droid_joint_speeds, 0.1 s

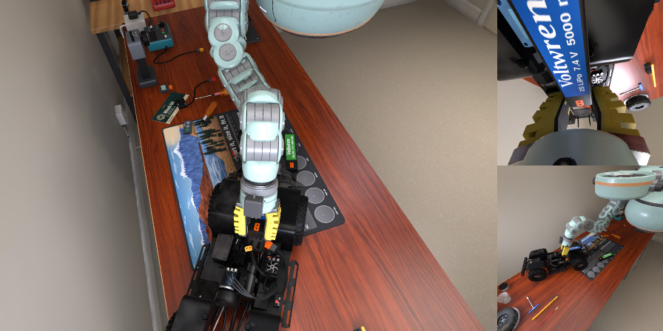R joints -68 18 -16 19 -31 -36 14, 346 504 171, 20 36 -91, -86 51 0, 31. Torso joints 567. Camera 424 814 792, -14 -60 -79, -95 30 -6

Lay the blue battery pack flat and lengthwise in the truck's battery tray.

[0.07, -0.06, -0.01, 0.01, 0.06, 0.06, 0.00, 0.95, 0.000]
